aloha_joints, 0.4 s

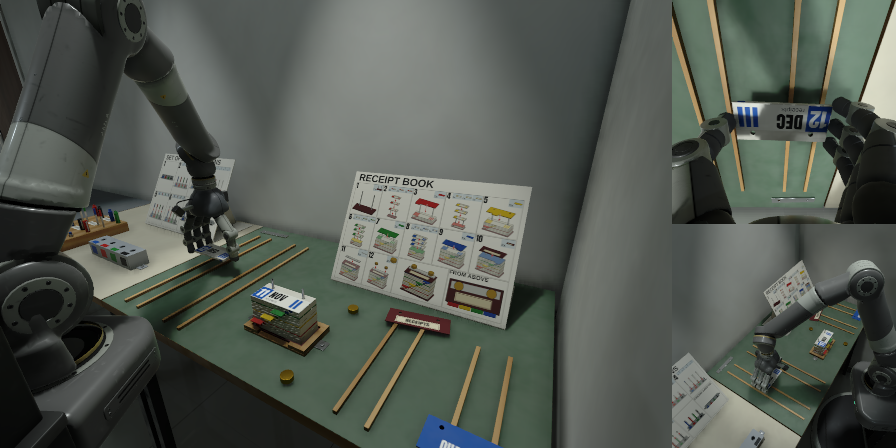R joints 31 22 33 113 -30 56 -67, 546 -24 70, 1 1 -100, 48 88 2, 121, tips 0 -75 176, 30 69 178, 0 69 178, -30 69 178. Torso joints 624. Base. Camera -286 -436 449, 93 7 -35, 7 -100 -3
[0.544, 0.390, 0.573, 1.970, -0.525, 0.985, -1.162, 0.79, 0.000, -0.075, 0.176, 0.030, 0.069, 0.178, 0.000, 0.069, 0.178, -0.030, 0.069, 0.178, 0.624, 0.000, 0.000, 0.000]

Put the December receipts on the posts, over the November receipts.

[0.797, 0.155, 0.578, 2.140, -0.363, 1.015, -1.506, 0.70, 0.000, -0.066, 0.177, 0.030, 0.065, 0.178, 0.000, 0.064, 0.178, -0.030, 0.064, 0.178, 0.624, 0.000, 0.000, 0.000]
